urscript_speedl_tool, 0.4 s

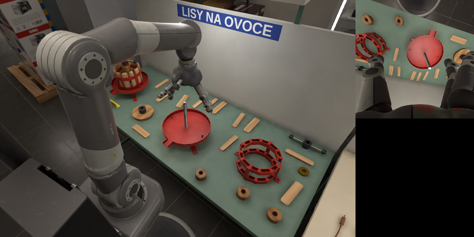R 3 568 674, 0 100 0, -86 0 51, 152, tips 0 -93 176, 30 123 159, 0 90 178, -30 123 159. Base. Camera 926, -5 70 71, 100 7 0

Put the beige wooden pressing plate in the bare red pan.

speedl(in_tool([-0.015, 0.052, 0.033, 0.00, -0.07, 0.15]), a=5)
rq_move(32)
set_thumb([0.000, 0.033, -0.002])
set_index([0.000, 0.000, 0.000])
set_middle([0.000, -0.035, -0.002])
set_ring([0.000, 0.000, 0.000])
set_base([0.000, 0.000, 0.000])
